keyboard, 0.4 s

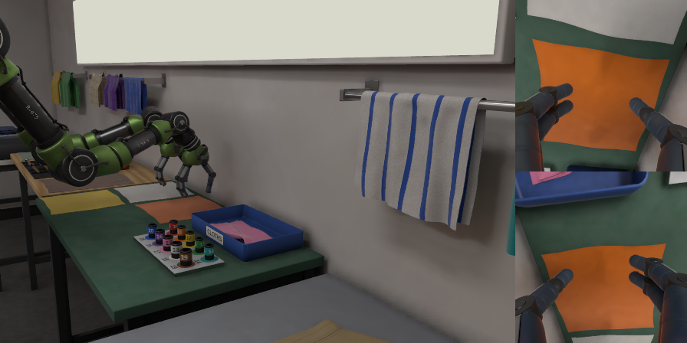R -200 394 1523, 0 100 0, -85 0 -53, 70, tips 0 -44 145, 12 43 147, -12 43 147. L -300 395 1679, 0 100 0, 82 0 57, 70, tips 0 44 145, 12 -43 147, -12 -43 146. Base. Camera 487, 0 21 98, 100 0 0

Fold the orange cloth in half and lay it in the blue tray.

R> s1 L> s1 B 0 33 0.1
